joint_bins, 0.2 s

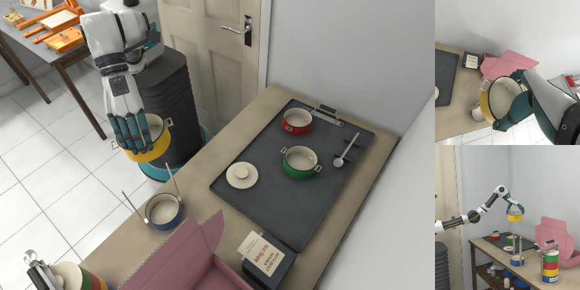R joints 105 15 42 -11 -101 9, 654 -434 1197, 0 0 -100, 86 -51 1, 96, tips 15 -12 122, 21 114 118, 4 116 120, -13 113 119, -28 109 99. Torso joints 230. Base. Camera 1102 -621 1649, -46 43 -77, 76 65 -9

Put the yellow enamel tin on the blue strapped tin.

124 130 132 132 127 125 255 128 128 128 128 128 128 128 128 128 128 128 128 128 128 128 128 128 128 128
